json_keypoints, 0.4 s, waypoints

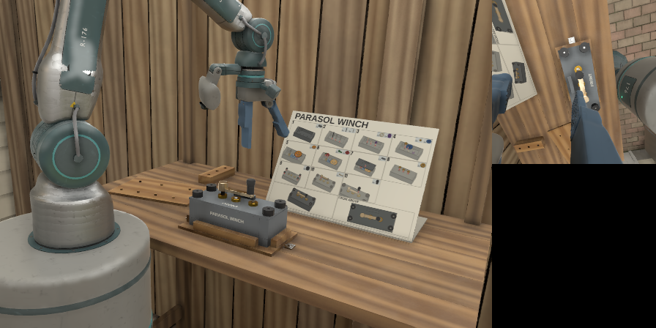R 431 -91 230, 1 0 -100, -96 29 -1, 90. Base. Camera -322 -802 465, 70 66 -27, 70 -72 4
{"arm": {"points": [430.3, -91.4, 350.2, 483.8, -107.0, 230.5, 378.6, -74.7, 229.9]}, "base": [0.0, 0.0, 0.000]}

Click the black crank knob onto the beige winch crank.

{"done": true}
